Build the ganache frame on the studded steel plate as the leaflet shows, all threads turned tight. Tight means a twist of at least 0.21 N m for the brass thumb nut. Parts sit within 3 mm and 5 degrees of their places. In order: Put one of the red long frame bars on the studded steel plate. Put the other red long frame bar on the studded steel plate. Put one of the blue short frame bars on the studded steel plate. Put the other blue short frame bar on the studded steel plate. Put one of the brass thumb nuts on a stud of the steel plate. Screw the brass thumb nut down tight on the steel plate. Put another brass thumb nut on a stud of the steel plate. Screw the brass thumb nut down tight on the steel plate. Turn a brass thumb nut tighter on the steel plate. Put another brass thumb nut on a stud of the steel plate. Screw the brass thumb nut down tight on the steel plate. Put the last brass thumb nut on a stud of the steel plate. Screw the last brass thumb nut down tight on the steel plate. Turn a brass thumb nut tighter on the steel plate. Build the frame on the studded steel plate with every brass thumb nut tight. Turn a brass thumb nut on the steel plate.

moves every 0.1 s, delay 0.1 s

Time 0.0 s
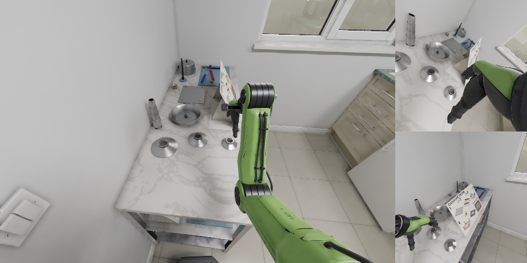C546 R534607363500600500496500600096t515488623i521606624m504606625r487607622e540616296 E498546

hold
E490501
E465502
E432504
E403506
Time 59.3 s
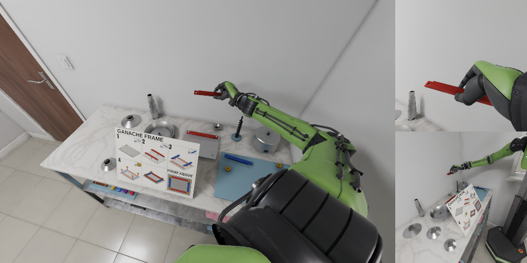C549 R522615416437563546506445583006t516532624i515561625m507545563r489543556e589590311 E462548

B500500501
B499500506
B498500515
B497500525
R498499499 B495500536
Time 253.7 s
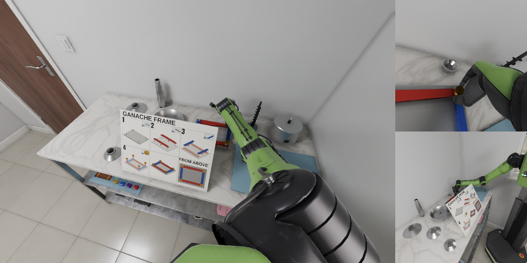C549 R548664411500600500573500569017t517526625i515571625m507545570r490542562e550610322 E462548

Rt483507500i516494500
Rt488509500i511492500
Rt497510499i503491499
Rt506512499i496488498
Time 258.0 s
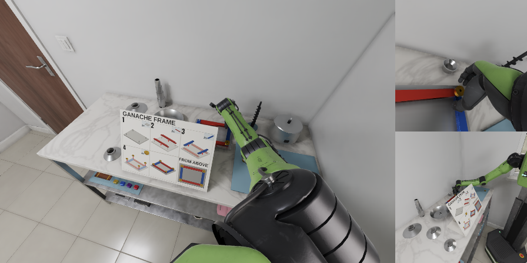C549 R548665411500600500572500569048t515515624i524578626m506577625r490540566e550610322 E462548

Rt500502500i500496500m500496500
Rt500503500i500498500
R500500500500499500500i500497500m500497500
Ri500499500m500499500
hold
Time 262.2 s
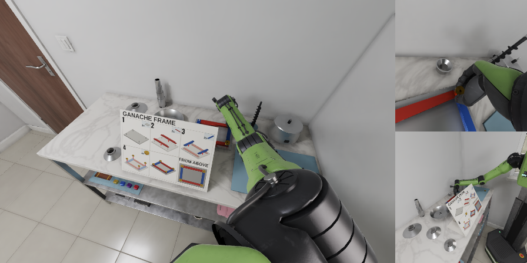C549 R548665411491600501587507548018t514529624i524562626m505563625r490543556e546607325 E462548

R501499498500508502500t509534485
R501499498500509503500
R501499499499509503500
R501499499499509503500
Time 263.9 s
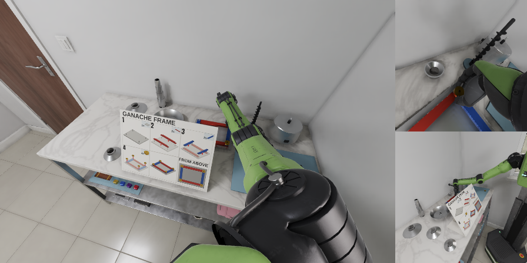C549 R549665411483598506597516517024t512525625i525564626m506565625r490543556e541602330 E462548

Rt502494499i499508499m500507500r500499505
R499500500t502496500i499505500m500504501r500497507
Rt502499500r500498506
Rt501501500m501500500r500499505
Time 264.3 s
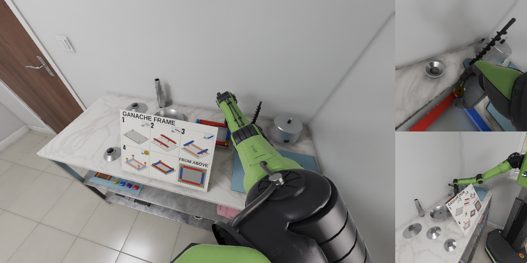C549 R548665411483598506597516517037t514520624i524572625m506572625r490541562e541602330 E462548

hold
R500500500r500500502
Rm500501500
hold
Rt500501500
R500499500500498500500
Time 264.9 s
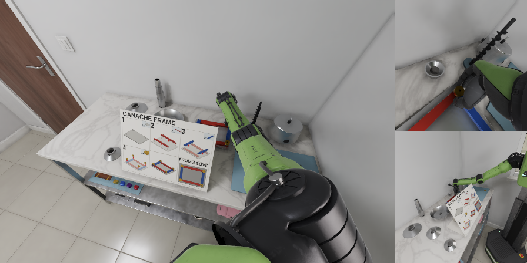C549 R548665411483598506597516517036t515521624i524572626m506572625r490540566e541602330 E462548

R500499500500494499500
R500500500500490497500
R499500500499487497500
R499500500499486496500
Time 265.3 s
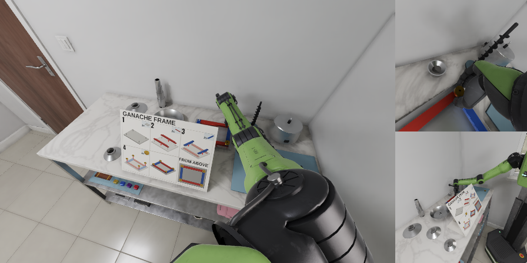C549 R548665411485599504595513528035t515522624i524572626m506572625r490540566e542604329 E462548

R499500500500487496500
R499500500500487496500
R499500501500486496500
R499500501500486496500
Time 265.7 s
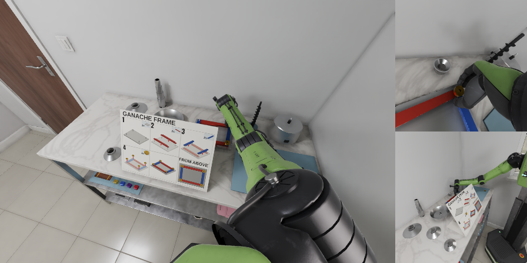C549 R548665411491600501588508546035t515522624i524572626m506572625r490540566e545607326 E462548

R499500500500487496500
R499500500500487495500
R499500500500486495500
R499500500501486495500
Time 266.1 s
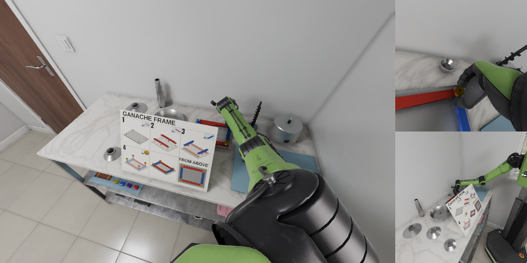C549 R548665411497600500577502564035t515522624i524572626m506572625r490540566e548609323 E462548

R499500500501486495500
R499500500501487495500
R498500500501486495500
R498500500501485494500
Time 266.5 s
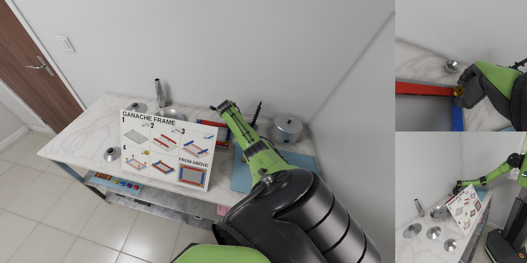C549 R548665411505600501562496578035t515522624i524572626m506572625r490540566e552611320 E462548

R498500499501484493500
R498500499502487495500
R499500500501493497500
R500501500
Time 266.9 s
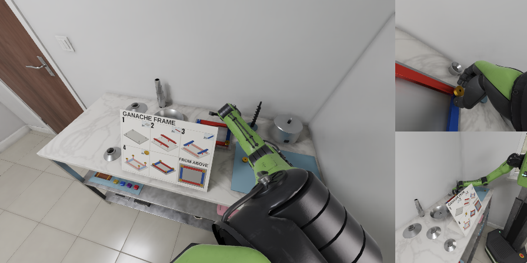C549 R548665411513599505544490589035t515522624i524572626m506572625r490540566e556613317 E462548

hold
Rt501499501
Rt501504500i500494499m500495500
hold
Rt501505500i500494500
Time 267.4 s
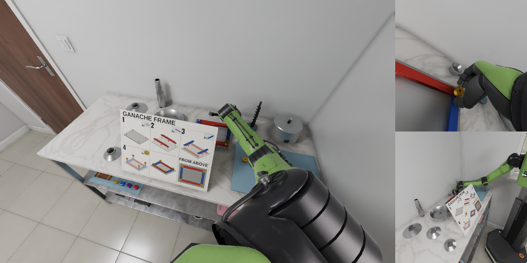C549 R548665412513599505544490589034t514522624i524571626m506571625r490540566e556613317 E462548

Rt501504500i500496500m500495500
Ri500496500m500495500
Rt500504500i500499500
Rt501500500m500499500
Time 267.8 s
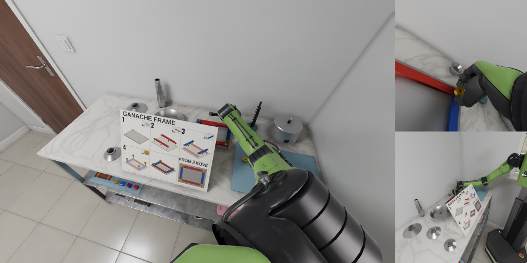C549 R548665412513599505544490589024t515526624i524565626m506565626r490540566e556613317 E462548

Rt501511497i499494498m500495497r500500499
Rt503523492i498488496m499489495r500500497
Rt504533487i497483494m499484493
Rr500500497
Ri498483494m500484493r500500497
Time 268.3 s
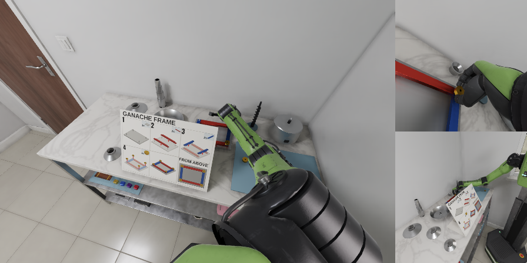C549 R548665411513599505544490589020t515529624i524564625m506564625r490540563e556613317 E462548

Rt503530488i498483494
Rr500500497
Rt502528489i497485495m499485494r500501497
R501500500500502501500t502531487m498484493
R501501500500505502500r500501498
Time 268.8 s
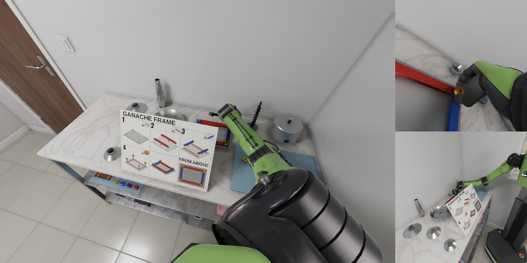C549 R548665411513599505544490589020t516529624i524563625m507564625r490540559e556613317 E462548

R501501500499507503500t502528489i497486495m499485494r500501498
R502501500499508503500t503529489i497485495
R501501500499508503500t503530487i497484494m500485493r500501499
R501501500499508503500r500501499
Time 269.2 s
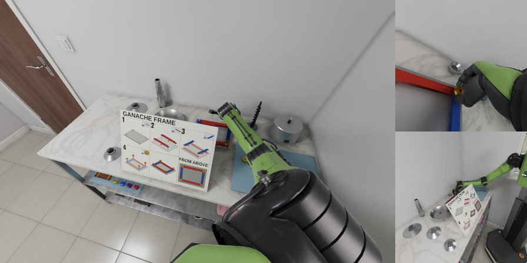C549 R548665411510600503552493585019t514529624i524563625m506563625r490542557e554612318 E462548

R501501500499508503500
R501500500500508503500
R501500499500508503500
R502500499499509503500t507531488
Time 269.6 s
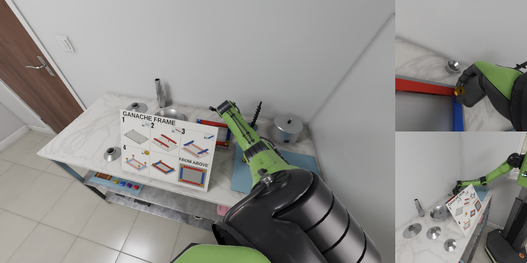C549 R548665411505600501562496578018t512530623i525562625m506563625r490543556e552611320 E462548

R502500500499509503500
R501500500499508503500
R501500499500508503500
R501500499500508503500
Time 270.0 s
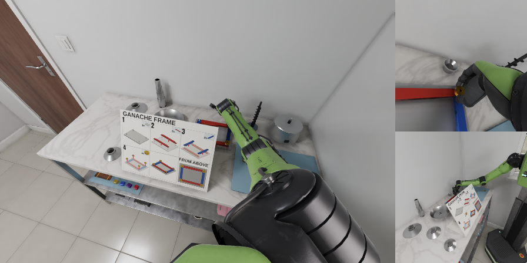C549 R548665411500600500572500570018t511530623i525562625m506563624r490543556e550610322 E462548

R501500499499509503500t510531487
R501500499499509503500
R501500499500508503500
R501500499500508503500
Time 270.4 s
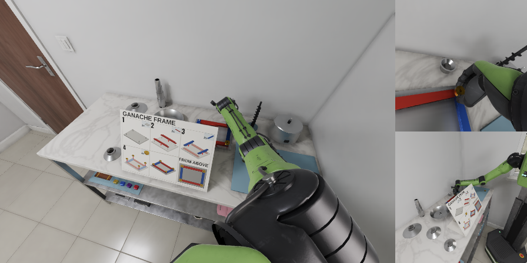C549 R548665411496600500579503561018t510530623i525562625m506563624r490543556e548609323 E462548

R501500499499509503500t512531487
R501500499499510503500
R501500499500509503500t514531487
hold
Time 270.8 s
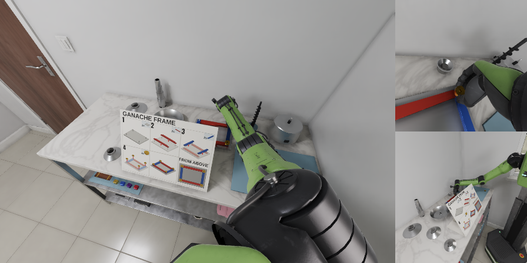C549 R548665411492600501586507551018t510530623i525562625m506563624r490543556e546607325 E462548

R500500500500502501500i496484494m500487495
R499499501t513532486i496482493m500491496
R498499502
Rt507518494i497490497m500495498
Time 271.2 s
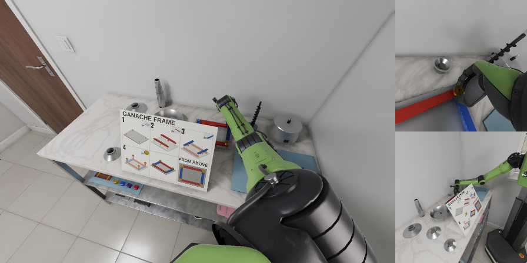C549 R548665411491600501588508546017t512530624i525563625m506560623r490543556e546607326 E462548

Rt501502500i500499500m500499500
Rt500498500i500501500m500501500
Rt500497500i501502500m500502500
Rt501497500i500503500m500503500
Rt502493500i500507500m500507500r500499502
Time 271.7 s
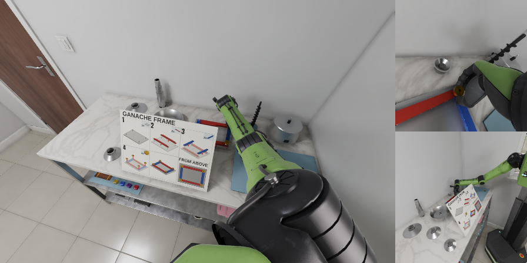C549 R548665411490600501588508546022t511527624i525565625m506562624r490543556e545607326 E462548

Rt503494500i499506500m500509501r500499505
R500500500t503496500m501510501r500497506
Rt502500500m501505501r500498506
Ri499500500m500501501r500499505
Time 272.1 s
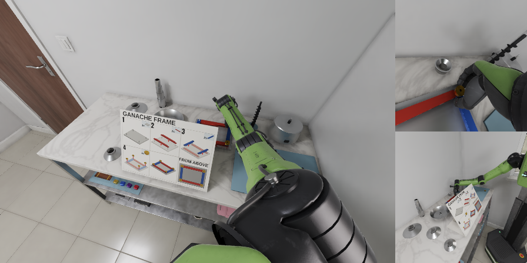C549 R548665411490600501588508546036t514521624i524572625m506573625r490541561e545607326 E462548

Rr500500504
hold
Rt501500501m500499500
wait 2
R500499500500496499500
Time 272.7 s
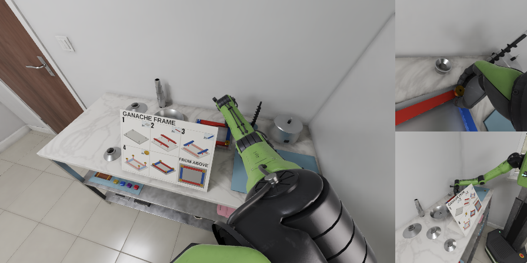C549 R548665411490600501588508546035t515522624i524572625m506572625r490540566e546607326 E462548

R500499500500492497500
R500500500500489496500
R499500500500487496500
R499500500500487496500
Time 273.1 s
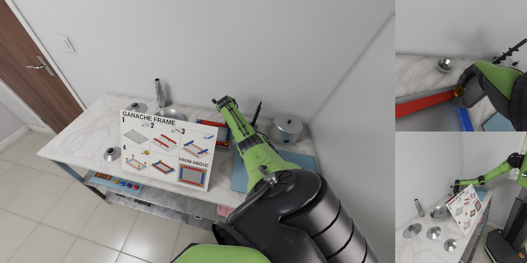C549 R548665411494600500583505555035t515522625i524572625m506572625r490540566e547608324 E462548

R499500500501487495500
R499500500501486495500
R498500500500487495500
R498500500501487495500
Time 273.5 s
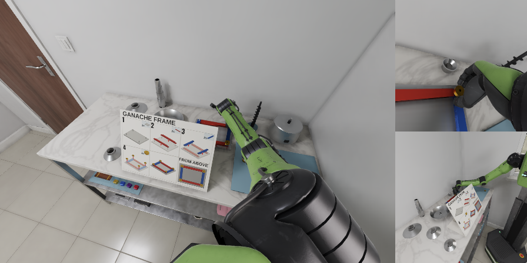C549 R548665411501600500570499571035t515522625i524572625m506572625r490540566e551611321 E462548

R498500500501487495500
R499500499501486494500
R499501499501486494500
R499501499501491496500t499500499
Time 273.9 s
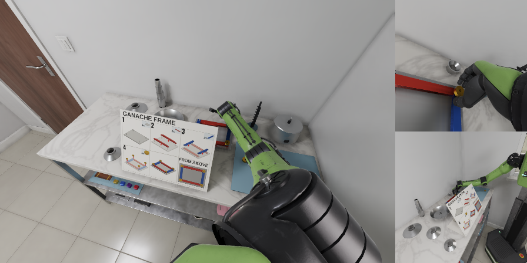C549 R548665411509600502554493584035t516522625i524572625m506572625r490540566e554612319 E462548

hold
R501502500t498499500
R501502500500500500500t498499500
Rt498500500
Rt499503500i500496500m500495500
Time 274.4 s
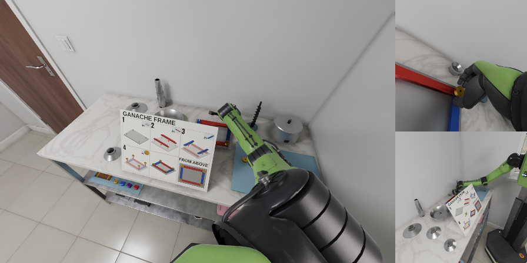C549 R548665412512599504547491588035t516522624i524572625m506572625r490540566e555613317 E462548

Rt499504500
Ri500496500m500495500
Rt500504500i500496500m500495500
Rt500504500i500496500m500495500
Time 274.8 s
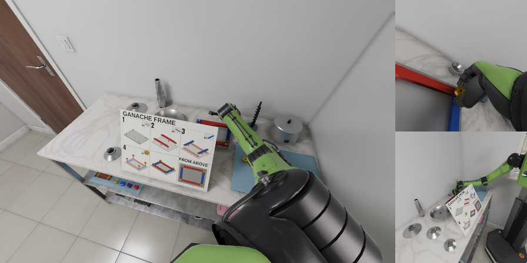C549 R548665412512599504547491588028t515524624i524567625m506567626r490540566e555613318 E462548

Rt500504500i500496500m500500499
Rt500504500i501500500m500500499
Rt499505500i500501500
hold
Rt499505500
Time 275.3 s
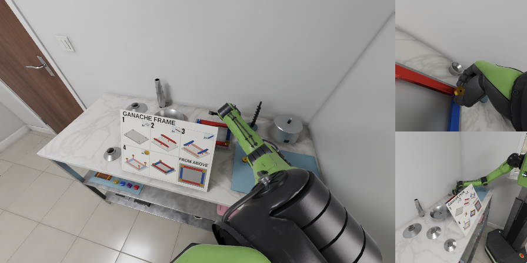C549 R548665412512599504547491588024t515527625i524566625m506567625r490540566e555613318 E462548

Rt500507498i499496499m500497499
Rt501519494i499490497m500490496r500500498
Rt503530488i498484495m499485494r500500497
Rt504532486i498484494m499484493
Rr500500497
Rt503531487m500484493r500500497
Ri497486495
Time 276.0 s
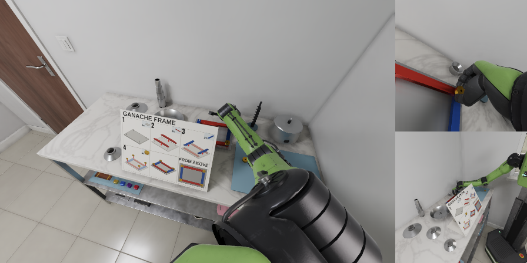C549 R547665411512599504547491588018t516531624i524563625m505565625r490540562e555613317 E462548

Rr500500497
hold
R503501500500501500500r500501497
R504501499500504501500
R504501499499508503500
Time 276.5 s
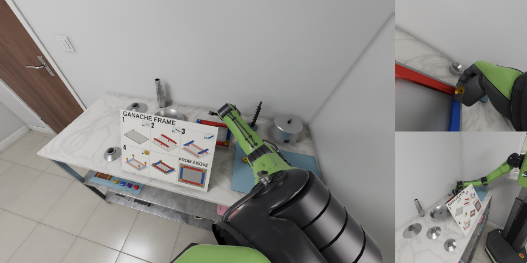C549 R547665412512599504547491588019t516531624i524563625m506565625r490540558e555613317 E462548

R504501499499509503500r500501499
R504501499499509503500
R504501499499509503500
R504501499499510503500t505531487m499483493r500501499
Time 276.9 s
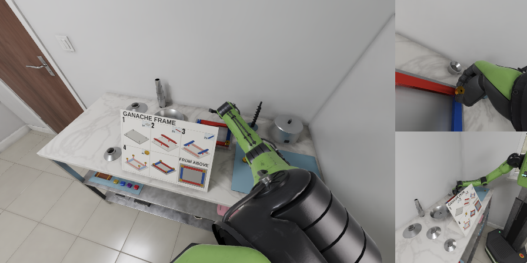C549 R548665411508600502556494583019t514530624i524563625m506566625r490542556e554612319 E462548

R504501499499510503500
R504501499499509503500
R503501499499509503500
R503501499499509503500
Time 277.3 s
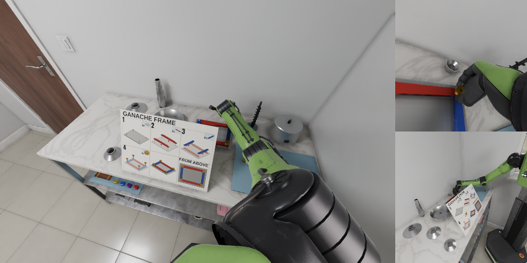C549 R548665411503600501566498575018t513530624i524563625m505564624r490543556e552611321 E462548

R504501499499509503500t507532486m500486493
R504501499500509503500
R503501499500509503500
R503500499499509503500
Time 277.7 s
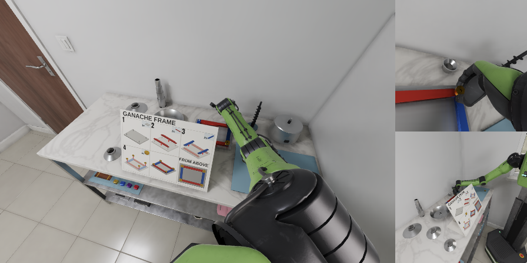C549 R548665411498600500575501567018t512530624i524563625m505564624r490543556e550610322 E462548

R503500499499510503500t510532486i497485495m500486494
R503500498499510503500
R503500498500509503500
R503500498500509503500
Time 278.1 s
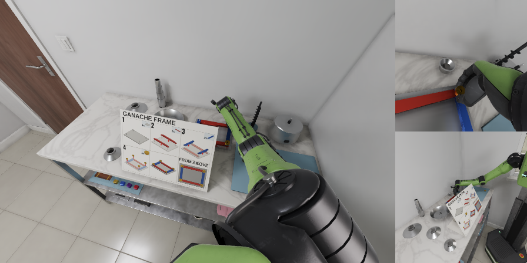C549 R548665411494600500582505557018t511530624i524563625m505564624r490543556e548608324 E462548

R503500498499511503500
R503501498499511503500t512533486m500486495
R503500498499508502500
R502500498t514533486
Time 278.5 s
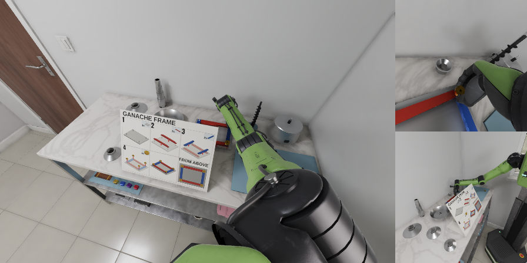C549 R548665411490600501588508546018t510530624i524563625m506564624r490543556e546607326 E462548

hold
Rt511533485i497482493m500491496
R500500502t508526491i498486496m500494498
Rt503509498i499495499m500498499
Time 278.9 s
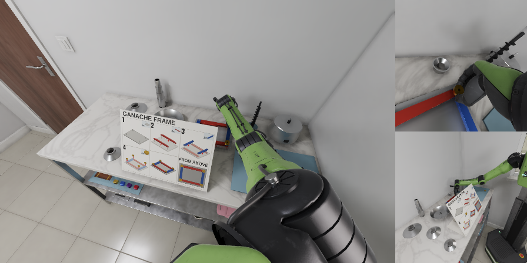C549 R548665411490599501590509544017t514530624i524564625m506560623r490543556e545607326 E462548

Rt500499500i500501500m500501500
R499500502t500498500i500502500m500502500
Rt500498500i500504500m500503500
Rt501497499i500505500m500504500
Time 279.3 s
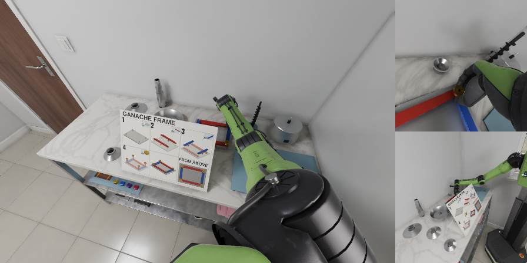C549 R548665411489599501590509543022t513526624i524566625m506562623r490543556e545606326 E462548

Rt502493500i500506500m500510501r500498504
Rt502494500i500504500m500511502r500497506
R501500500t501497500i500502500m500507501r500498508
Rm500501501
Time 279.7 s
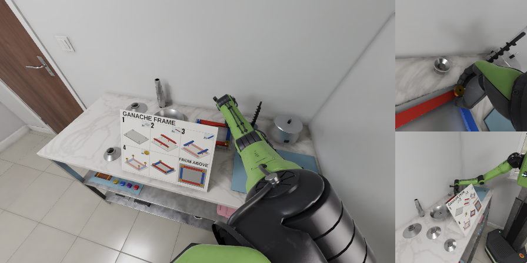C549 R548665411489599501590509543037t515521624i524572625m506572625r490540560e545606326 E462548

Rt500501500r500500504
hold
Rr500500502
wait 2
R500500500500495498500
